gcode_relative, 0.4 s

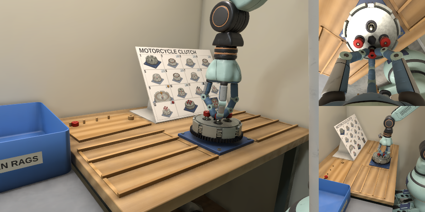R 258 40 91, 0 0 -100, -93 -37 0, 15, tips 0 -15 146, 14 8 146, -14 8 146. Base. Camera -197 486 258, 85 -47 -24, -48 -88 4

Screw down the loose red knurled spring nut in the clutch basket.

G91 G1 X0.2 Y0.3 Z1.7 A0.0 B0.0 C21.5 S19.6
M100 (thumb) 0.0 -20.5 9.4
M100 (index) 27.1 14.3 16.5
M100 (middle) -24.9 12.8 14.4
